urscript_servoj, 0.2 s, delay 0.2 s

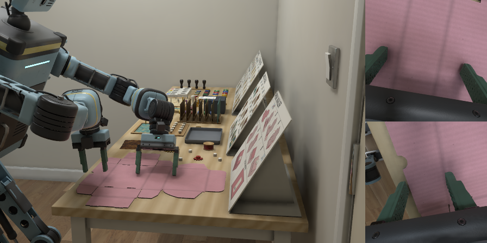R joints 100 22 -98 122 65 -87 12, 353 -46 37, 10 0 -100, 100 0 10, 56. L joints 87 20 -74 79 80 -66 -38, 542 3 18, 0 -48 -87, -100 0 0, 110. Torso joints 413. Base. Camera 830 -1365 533, -14 96 -24, 99 14 0
servoj([1.7512, 0.3924, -1.7134, 2.1333, 1.1308, -1.5225, 0.2084]) # right
rq_move(125) # right
servoj([1.5171, 0.3553, -1.2943, 1.3867, 1.3961, -1.1527, -0.6673]) # left
rq_move(0) # left
set_torso([0.413])
set_base([0.000, 0.000, 0.0000])

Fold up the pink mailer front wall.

servoj([1.7173, 0.3877, -1.7463, 2.1154, 1.0664, -1.5005, 0.2134]) # right
servoj([1.5023, 0.3440, -1.3093, 1.3631, 1.3782, -1.1383, -0.6763]) # left
set_base([0.000, 0.000, -0.0002])
